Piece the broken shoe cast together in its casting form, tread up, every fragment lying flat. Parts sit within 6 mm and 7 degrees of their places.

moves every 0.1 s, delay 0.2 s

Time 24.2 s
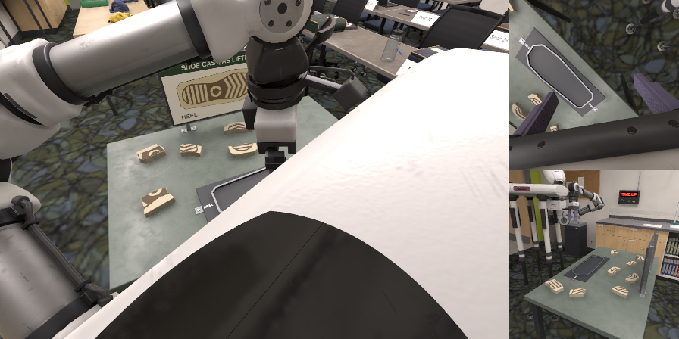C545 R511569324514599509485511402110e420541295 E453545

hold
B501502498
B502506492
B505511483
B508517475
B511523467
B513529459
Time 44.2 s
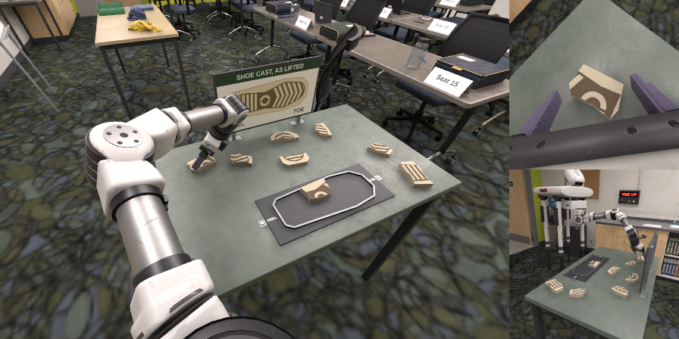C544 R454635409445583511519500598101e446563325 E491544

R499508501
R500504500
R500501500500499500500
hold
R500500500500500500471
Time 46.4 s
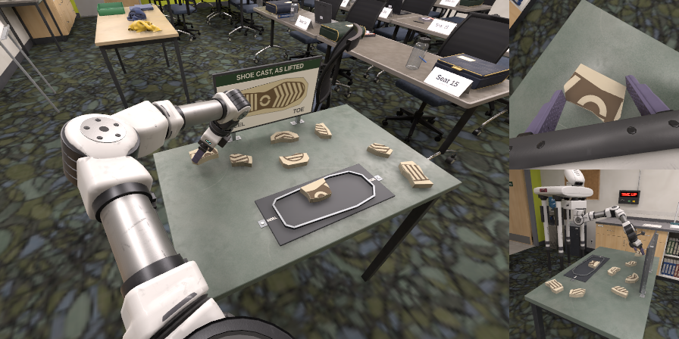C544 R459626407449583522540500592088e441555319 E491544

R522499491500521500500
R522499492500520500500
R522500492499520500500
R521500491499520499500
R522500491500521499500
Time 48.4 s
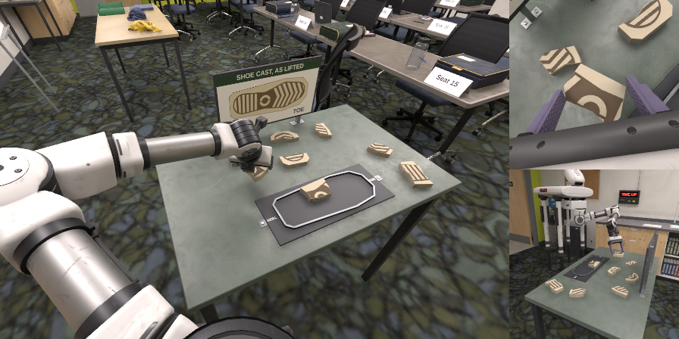C544 R503625387516583554596500471088e423557301 E491544

R522499490500521500500
R522499490500521500500
R522499490500520500500
R522499490500521500500
R522500489499521500500
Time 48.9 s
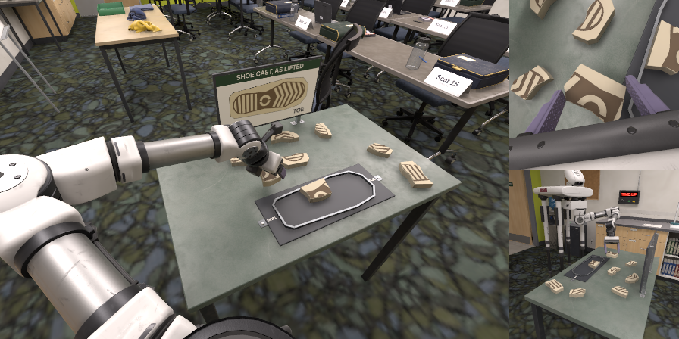C544 R514625382534583545579500439088e423560302 E491544

R522500488499521499500
R522500489500520499500
R521499489500520500500
R521500489500521500500
R522500489500521500500
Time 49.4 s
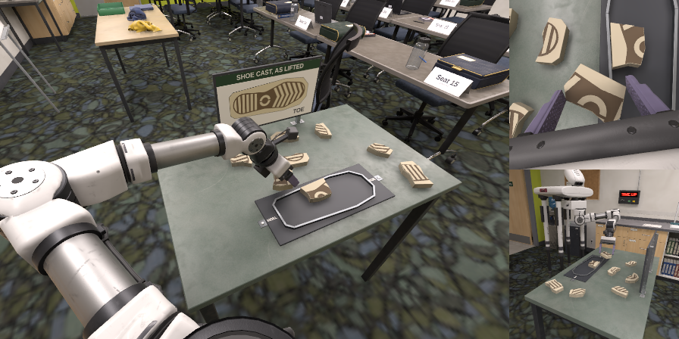C544 R525625376548583530553500415088e425566306 E491544

R521500489500521500500
R522499488500521500500
R521499489500520499500
R521500489500520499500
R521500489500521500500
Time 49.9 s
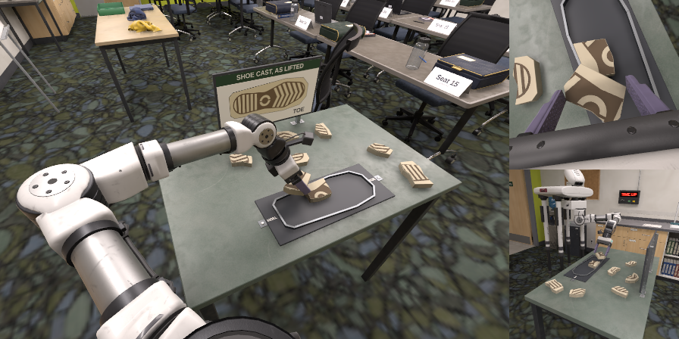C544 R535625370555583511519500402088e430574313 E491544

R521501489500521500500
R521503489500521500500
R520505489500520500500
R520506489500520500500
R520507489500520500500
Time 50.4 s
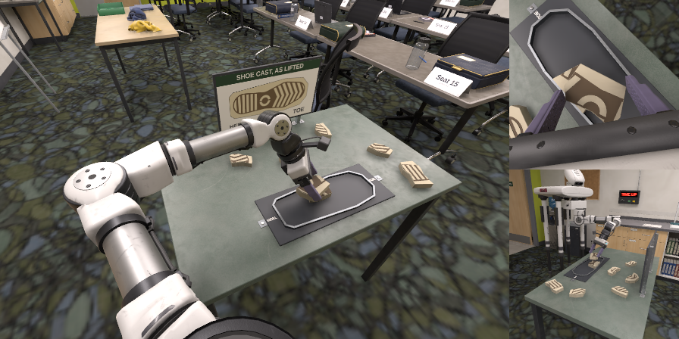C544 R546626365555583490483500401088e439580321 E491544

R518507489500519500500
R515507491500516500500
R511505494500511500500
R507503496500507500500
R503501498
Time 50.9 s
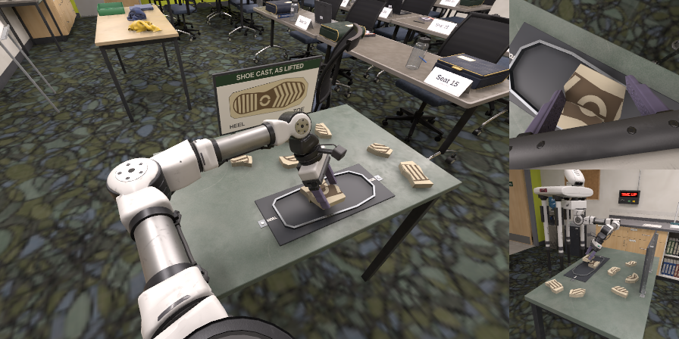C544 R555630360549583474453500412088e449584328 E491544

R501500499500501500500
hold
hold
R500501500500500500504
R499503500500501500500
R499505500
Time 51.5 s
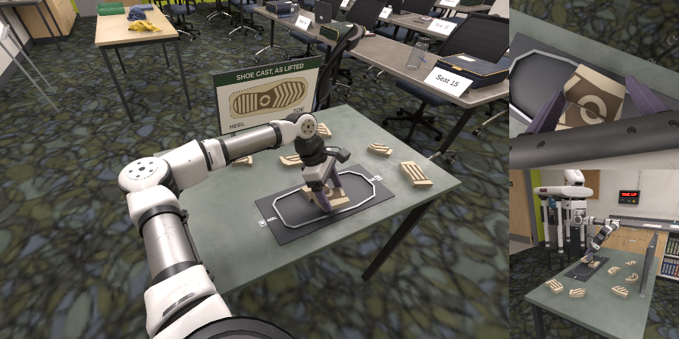C544 R556630359548583472449500414088e450584328 E491544

R500506500
R500506501
R499505502
R499505503
R499505502
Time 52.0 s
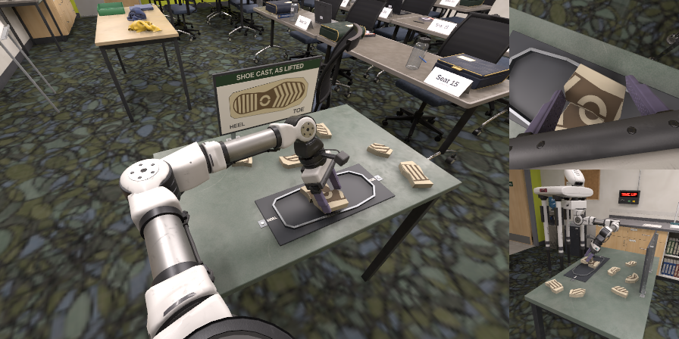C544 R556633359548583471449500414088e450586329 E491544

R499505501
R499505500502500499500
R499504500503500498500
R500502499505500497500
R500501499504500497500
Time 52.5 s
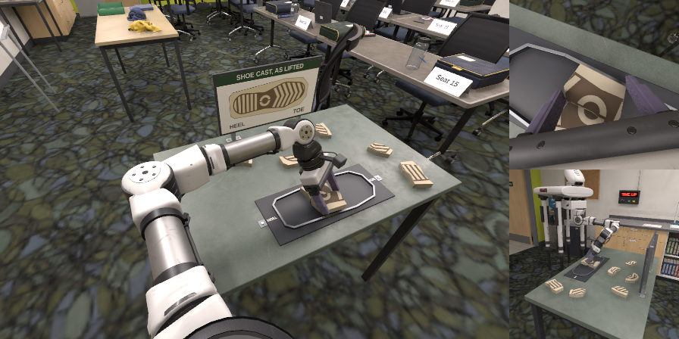C544 R555636360549583473449502414088e449587328 E491544

R500501499503500498500
R499501499502500499510
R500501500501500500508
R500500500
hold
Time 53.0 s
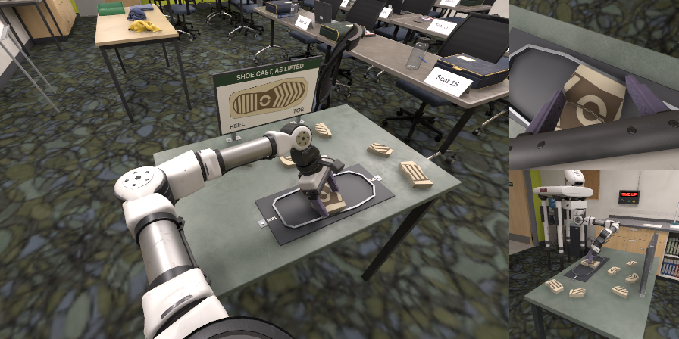C544 R555637359551583477449508414088e447588326 E491544

hold
hold
R501500501
R502500503
R502500503
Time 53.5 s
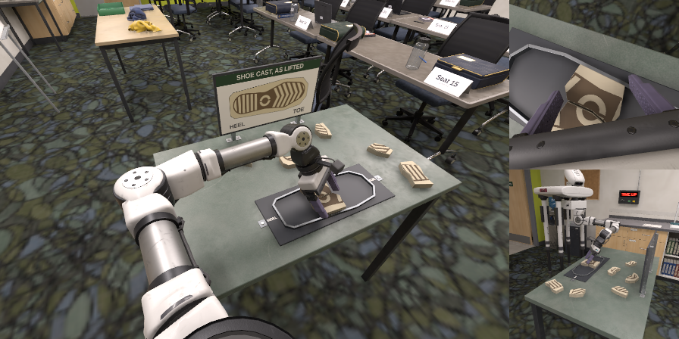C544 R555637359551583477449508414096e447588327 E491544

R501500502
hold
hold
R500494500
R499488501
R496481504500499499500
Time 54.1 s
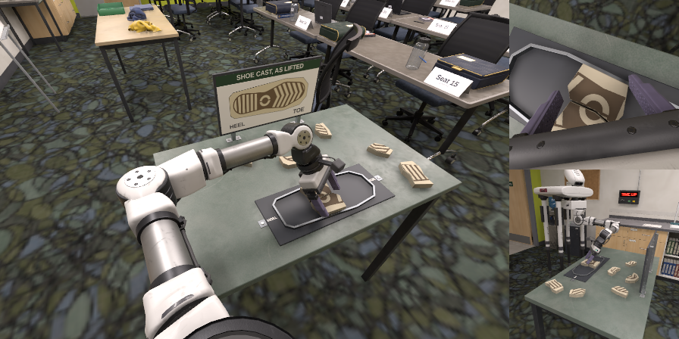C544 R556637360551583477449508414096e448588327 E491544

R490478507499498499467
R481478514498496499500
R472482520498494498500
R464487527498492497500
R459491530497491497500
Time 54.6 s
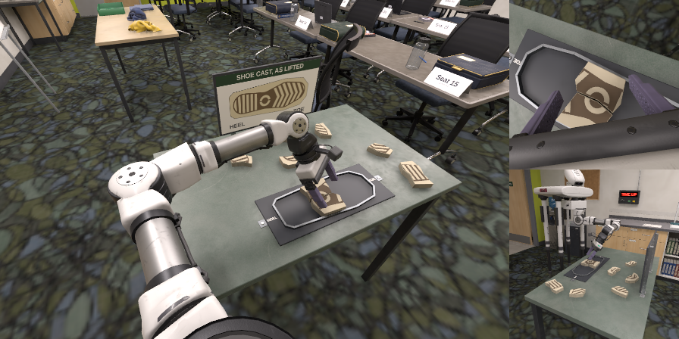C544 R551627364553582478452507412096e444584325 E491544

R457496532497491497500
R457499532497491496500
R457501531497491496500
R457501531497491497500
R457501531498491497500
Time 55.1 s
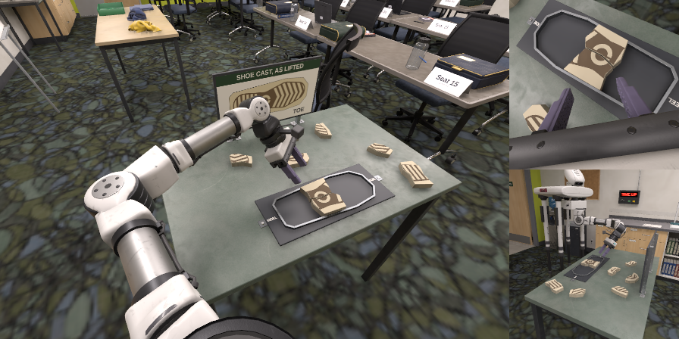C544 R530624380561577483467505406063e437587319 E491544

R457502532498491496500
R457504532498491496500
R457507532498490497500
R457509531498490497500
R458511531498491496500
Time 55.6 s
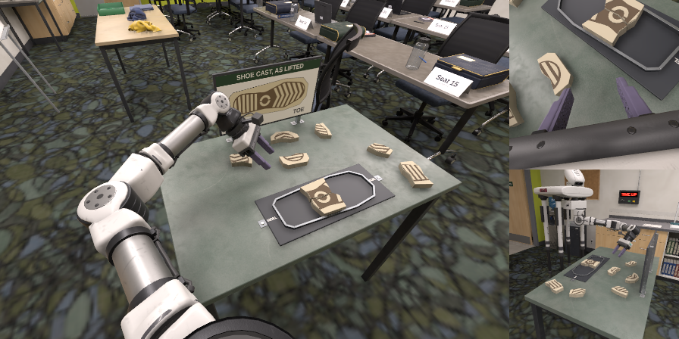C544 R509625396568572489482503402063e436590318 E491544

R461511528498492496500
R466510524499492497500
R476507517500494499500
R485505511500496499500
R494503506
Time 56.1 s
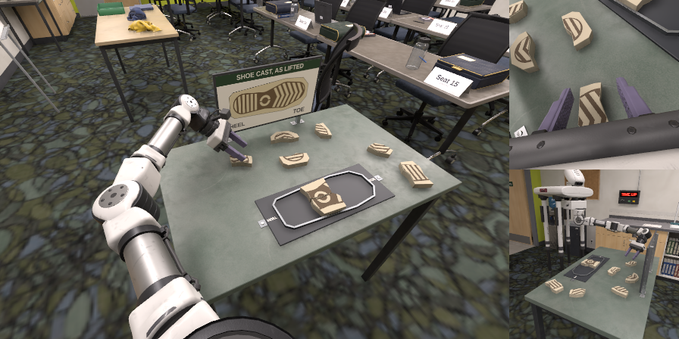C544 R489629410574567498497500400063e440592321 E491544

hold
hold
hold
R502503500500501504494
R504507501500501508500
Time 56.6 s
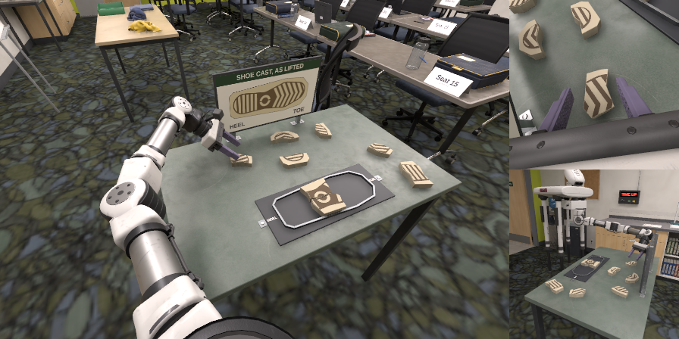C544 R487631413574567499499500400063e442592322 E491544

R507511501500502512500
R507513500500502514500
R507514500500502514500
R505513500500502511500
R502510500500501507500
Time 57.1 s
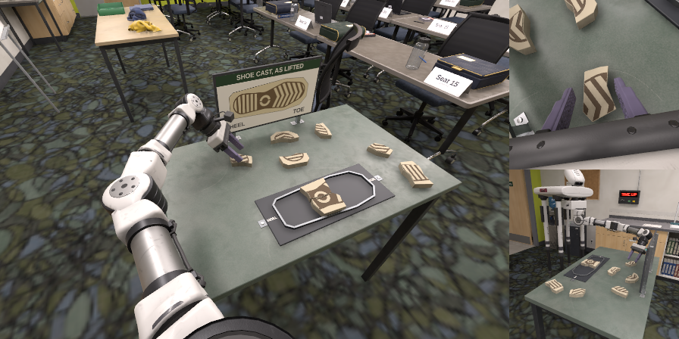C544 R490636413560580498496500400057e443589324 E491544

R501507500
hold
hold
hold
R500500500500500500469
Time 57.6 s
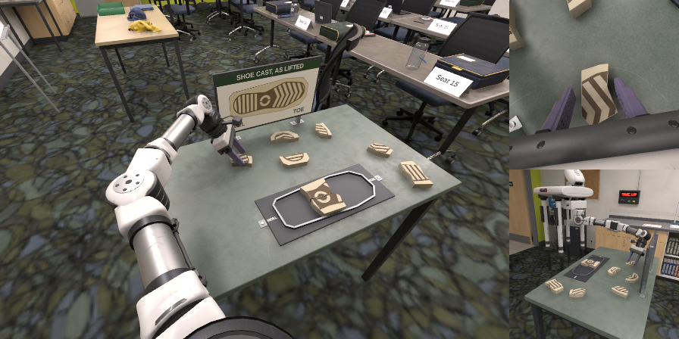C544 R491639413555583497496500400057e444588325 E491544

hold
hold
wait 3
R500497500
R500491500
R501483500
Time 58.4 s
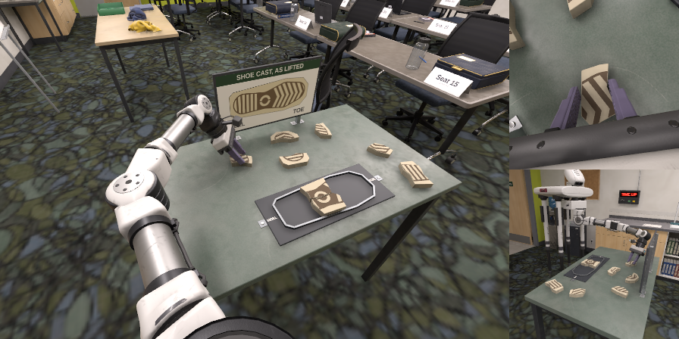C544 R491639413555583497496500400041e444588325 E491544

R504477499500497500500
R509476497500493500500
R514478495501489500500e483486489
R519482493501485500500
R524487491500482499500
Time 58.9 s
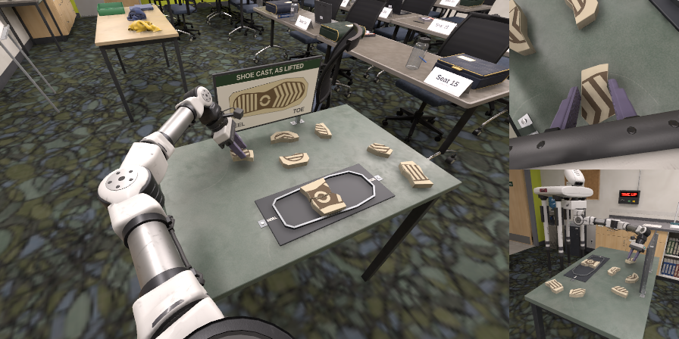C544 R493630412555584501502500400041e440583322 E491544

R526492489500480499500
R527497489500480499500
R526499489500480500500
R526500490500480500500
R526499490500480500500
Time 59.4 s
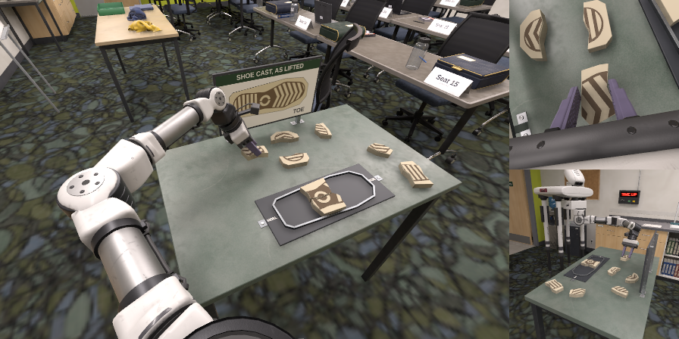C544 R505626407552583519533500406041e432577315 E491544

R526499490500480500500
R526499490500480500500
R526499490500479500500
R526499489501479500500
R525499489501479500500
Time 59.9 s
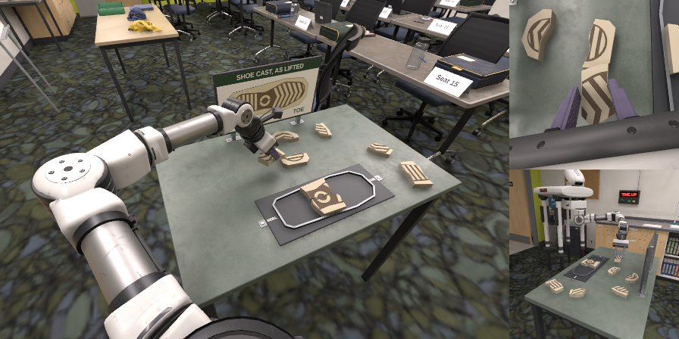C544 R518626402542583535564500423041e433565315 E491544

R525499489500480500500
R525499490500479500500
R526500489500479500500e523490515
R526500489500479500500e521503517
R525500489500479499500e523506518
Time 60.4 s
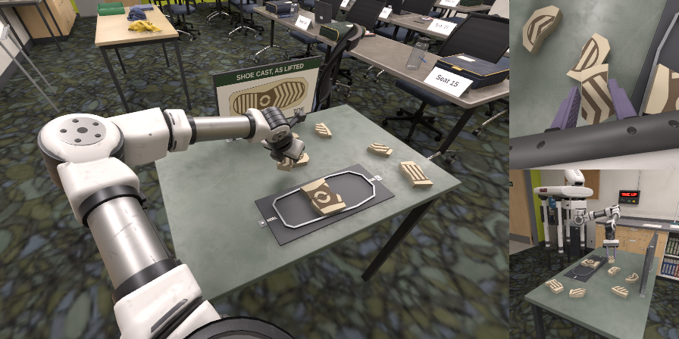C544 R531626396527583549587501450041e444553320 E491544

R526500489500480500500
R526499489501480500500
R526500489500479500500
R525502489500479500500
R525504489500480500500
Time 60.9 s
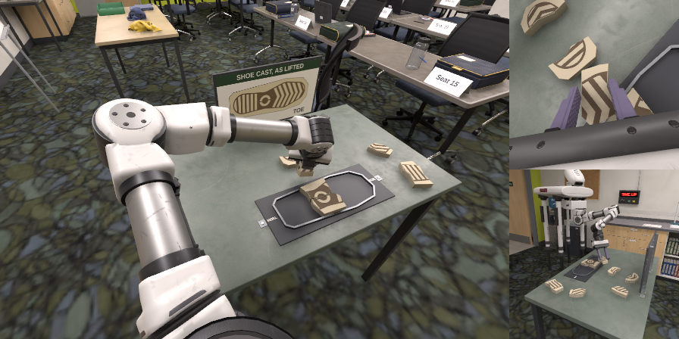C544 R544626390509583555599501483041e458554329 E491544

R525505488501480500500
R525507488500479500500
R524508488500481501500
R522507490500483501500
R518505492501486500500
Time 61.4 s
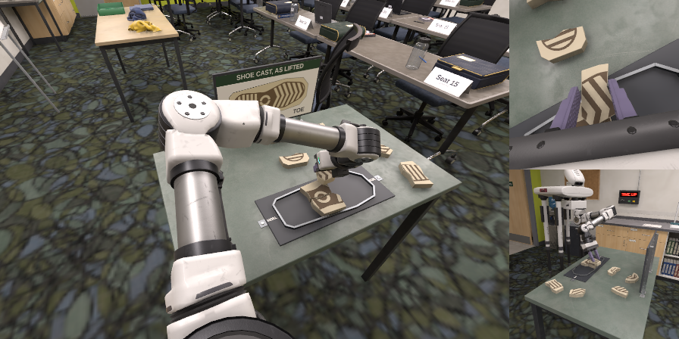C544 R556629384489583555598500519041e479556336 E491544

R512504494500490500500
R506503497500495500500
hold
hold
hold
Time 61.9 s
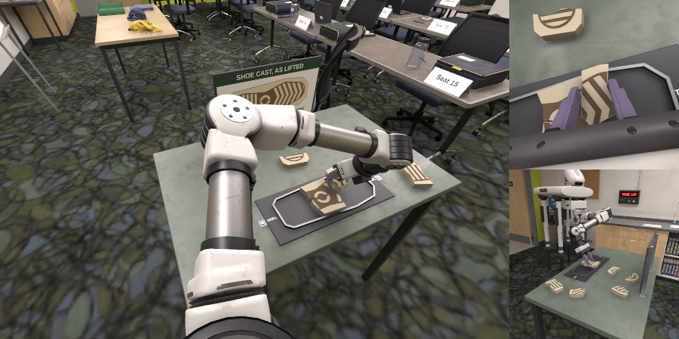C544 R563631381479583552593501537041e489559338 E491544

R500501499500500500504
R501503499
R502505498
R502505499
R501505499
R500505499
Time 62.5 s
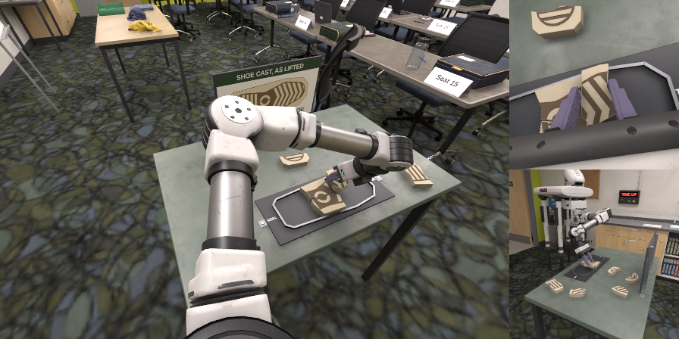C544 R564632380479583552593501537041e489559338 E491544

R499506498
R499506498
R499505499
R500505499499500502500
R500505500498500505500
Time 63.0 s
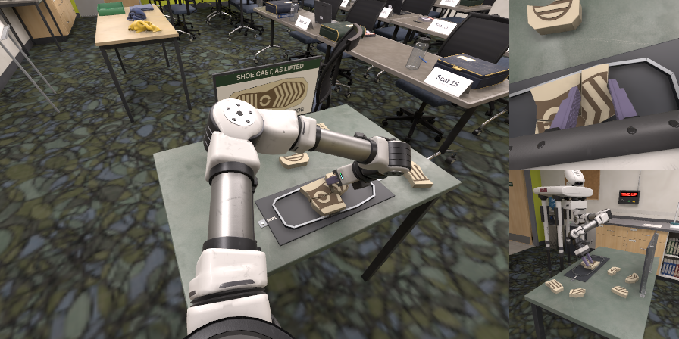C544 R563635380479583552593501537041e489561338 E491544

R500503501497500508500
R500502502497500508500
R500502502498500506500
R499502501498500504510
R499501501499500502508
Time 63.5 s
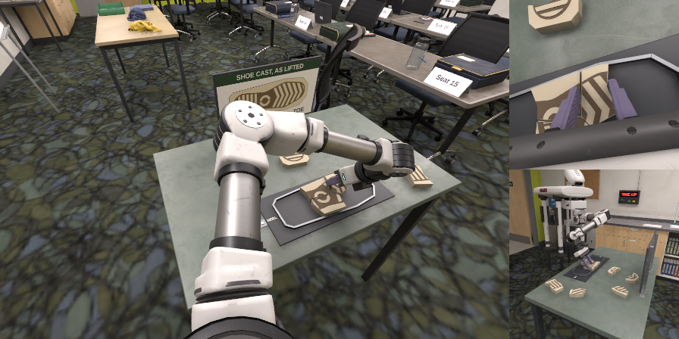C544 R563637380471582549592512536041e495562339 E491544

hold
hold
hold
R498501499
R496501498
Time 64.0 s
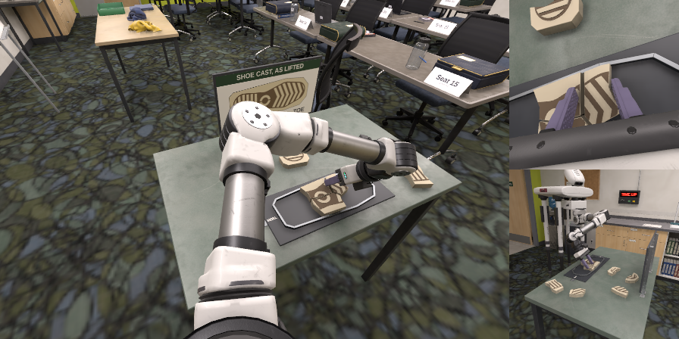C544 R563637380468582548592514536050e496562339 E491544

hold
hold
R499501500
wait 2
R500497500
R500493500
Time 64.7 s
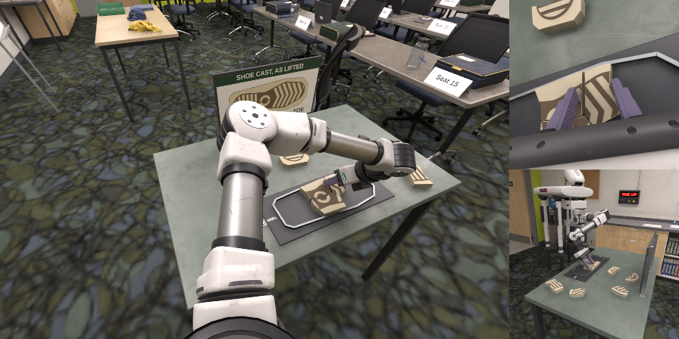C544 R562637380469582548592514536049e495562339 E491544

R502486497501500497500
R503481493503500493500
R504479490504500491500
R504479489504500491500
R504484491503500493500
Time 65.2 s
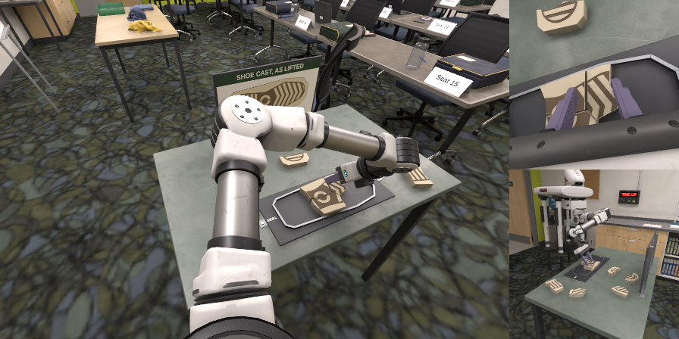C544 R563630378475583550593506536050e491558338 E491544

hold
hold
hold
hold
hold
B500499501
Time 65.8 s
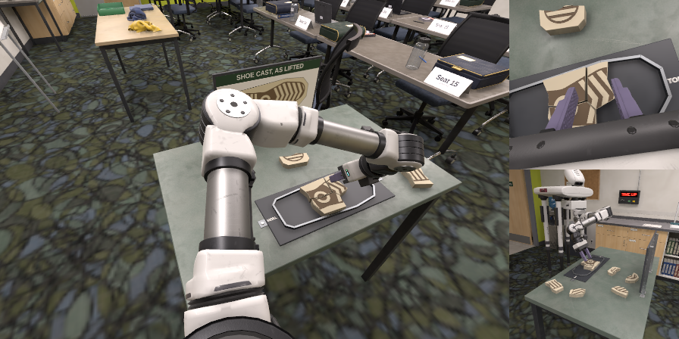C544 R564626375480583553593500537050e488556337 E491544

B499497501
B499495502
B499493503
B499491504
B498489505
B498487506
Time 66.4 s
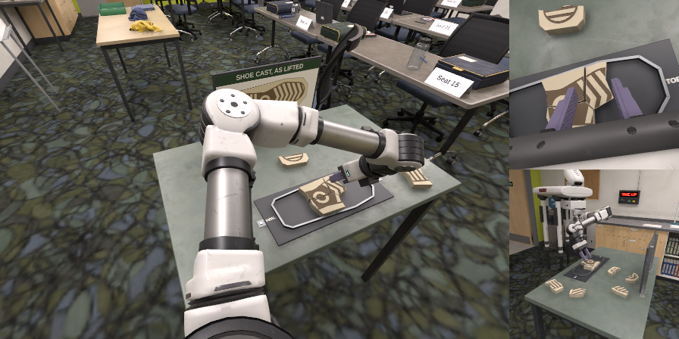C544 R564626375480583552593500537050e488556337 E491544

B498485507
B497484507
B497482508
B497480509
B497478510
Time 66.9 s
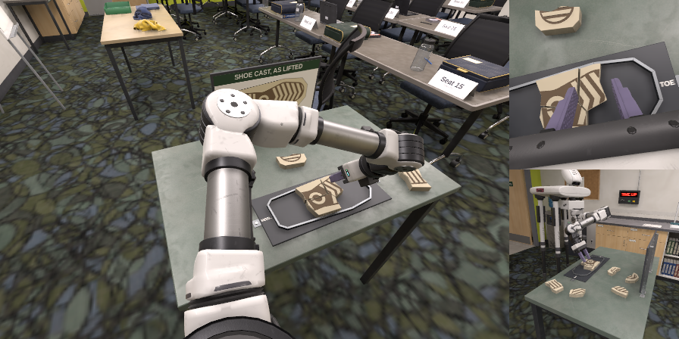C544 R564626375480583552593500537050e488556337 E491544

B496476510
B496475511
B496473512
B496471513
B495469514
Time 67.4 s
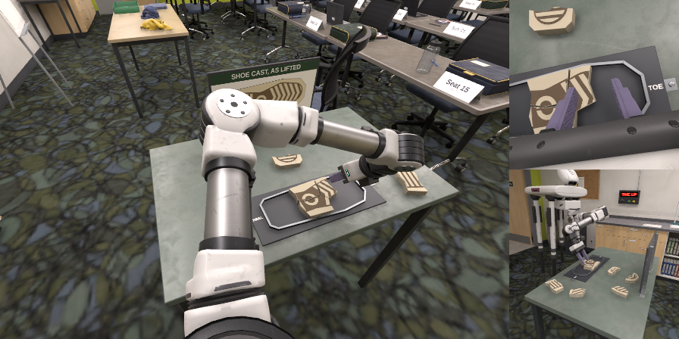C544 R564626375480583553593500537050e488556337 E491544

B495468514
B495467515
B495466515
B495464516
B494462517
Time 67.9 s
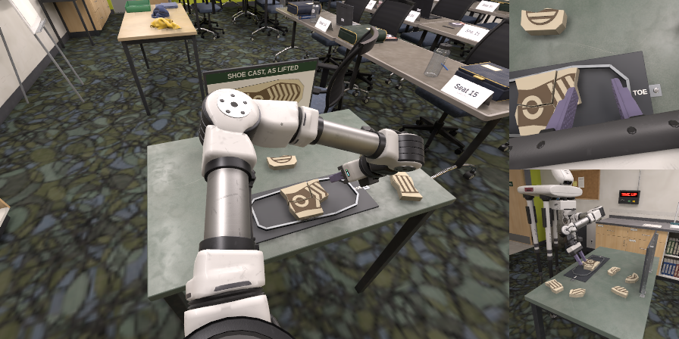C544 R564626375480583552593500537050e488556337 E491544

B494461518
B494460518
B494459518
B494457519
B494456520
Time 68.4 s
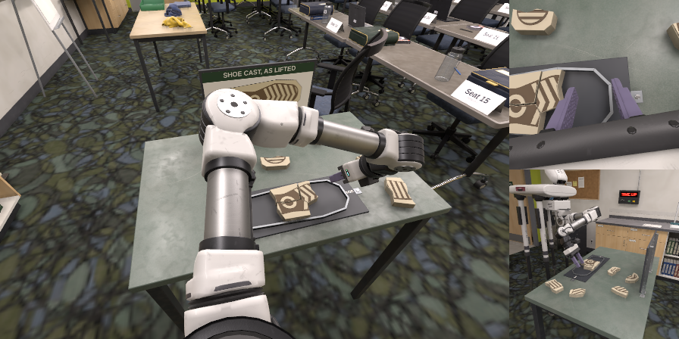C544 R564626375480583552593499537050e488556337 E491544

B494455520
B493455520
B493454520
B493453521
B493452521
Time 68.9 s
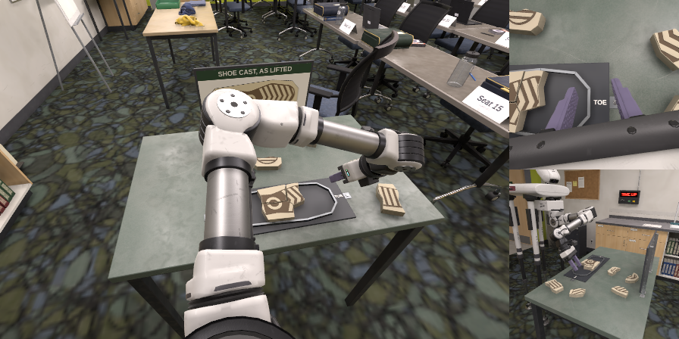C544 R564626375480583552593500537050e488556337 E491544

B493452522
B493451522
B493451522
B493450522
B493450523
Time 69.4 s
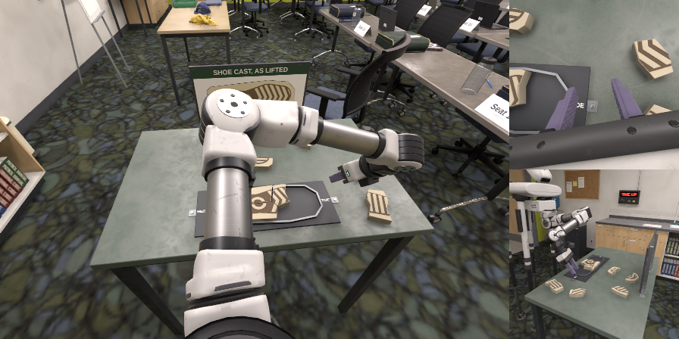C544 R564626375480583552593500537050e488556337 E491544

B493449523
B492449523
B492449522
B493449523
B493449523
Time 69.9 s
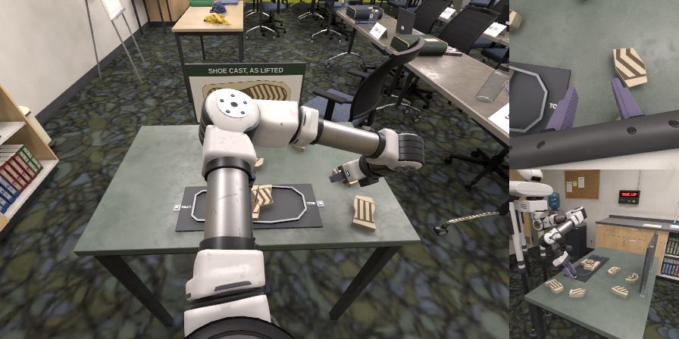C544 R564626375480583552593500537050e488556337 E491544

B493449523
B492449522
B493450522
B493450522
B493451522
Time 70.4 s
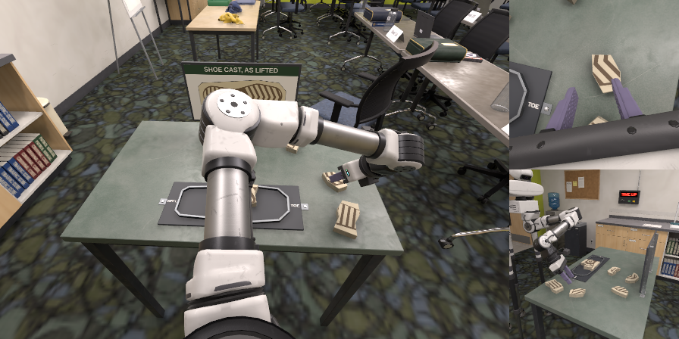C544 R564626375480583553593500537050e488556337 E491544

B493451522
B493451522
B493451522
B493452521
B493454521
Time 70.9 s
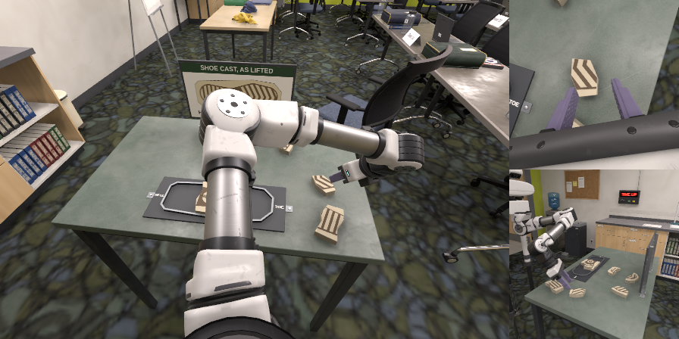C544 R564626375480583552593500537050e488556337 E491544

B493455520
B494455520
B494456520
B494457519
B493458519
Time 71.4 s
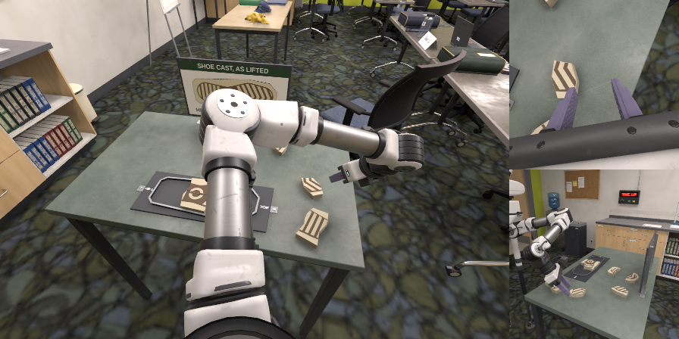C544 R564626375480583552593500537050e488556337 E491544

B494459518
B494461518
B495462517
B494463516
B495465516
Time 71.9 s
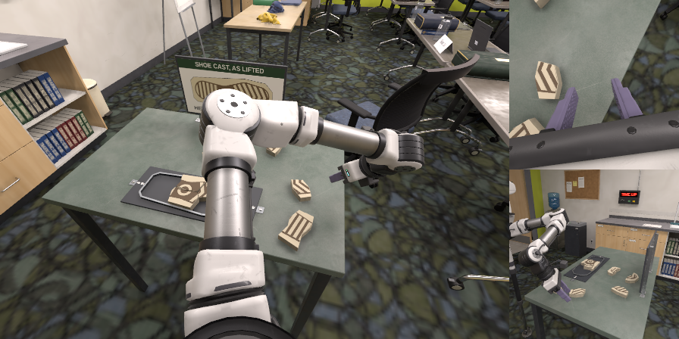C544 R564626375480583552593500537050e488556337 E491544

B495466515
B495468515
B495469514
B495471513
B496472512
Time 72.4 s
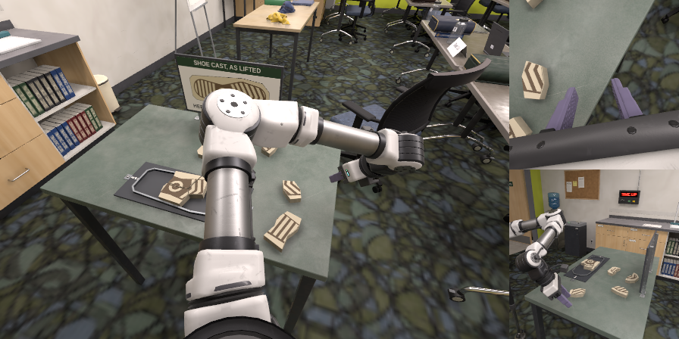C544 R564626375480583552593500537050e488556337 E491544

B496474511
B497476511
B496477510
B497479510
B497481508
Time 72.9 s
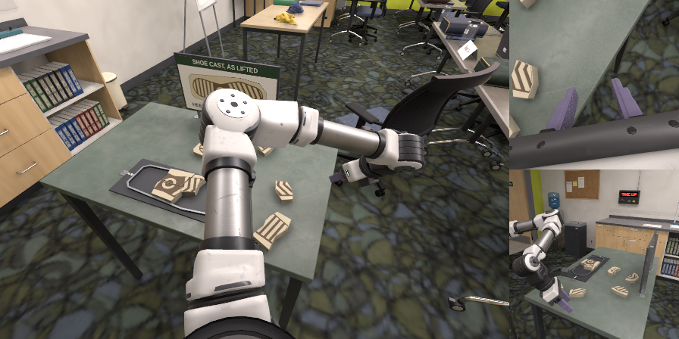C544 R564626375480583552593500537050e488556337 E491544

B498483508
B497485507
B498487506
B498489505
B499490504
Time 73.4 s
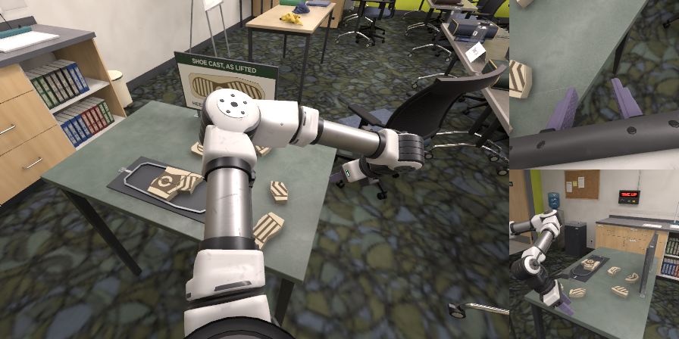C544 R564626375480583552593500537050e488556337 E491544

B498492504
B499494502
B499496502
hold
hold
